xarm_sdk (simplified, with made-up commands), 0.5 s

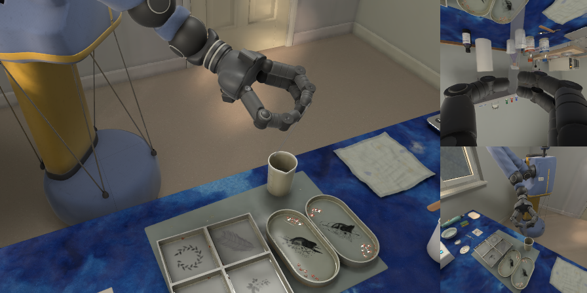R 891 -575 1064, 90 -27 -33, 32 94 12, 12, tips 0 -18 158, 15 16 160, -15 16 160. Camera 883 -1169 1496, -18 72 -67, 97 24 0
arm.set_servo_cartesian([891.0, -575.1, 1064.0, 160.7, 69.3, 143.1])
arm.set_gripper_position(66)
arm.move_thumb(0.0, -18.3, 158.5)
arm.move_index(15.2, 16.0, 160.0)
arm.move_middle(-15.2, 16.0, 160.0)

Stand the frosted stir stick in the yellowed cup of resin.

arm.set_servo_cartesian([900.1, -533.8, 1059.3, 179.9, 76.2, 170.7])
arm.set_gripper_position(0)
arm.move_thumb(0.0, -15.1, 156.4)
arm.move_index(15.2, 13.3, 158.8)
arm.move_middle(-15.2, 13.3, 158.8)
